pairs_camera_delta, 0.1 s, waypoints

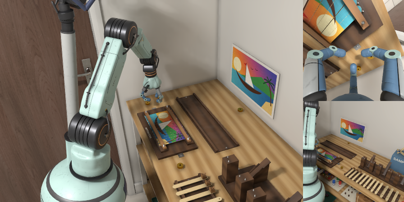R 17 -5 1581, 13 83 54, -59 -37 72, 41, tips 0 -29 132, 25 14 133, -25 14 133. Base. Camera 1691, -10 -84 -54

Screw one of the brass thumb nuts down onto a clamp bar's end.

position x=-32 y=-17 z=+44 rotation rx=-3.9 ry=-27.8 rz=-16.3 grip=-1 thumb thumb_x=+0 thumb_y=+0 thumb_z=+0 index index_x=+0 index_y=+0 index_z=+0 middle middle_x=+0 middle_y=+0 middle_z=+0 | base forward=+0 left=+0 turn_left=+0.0
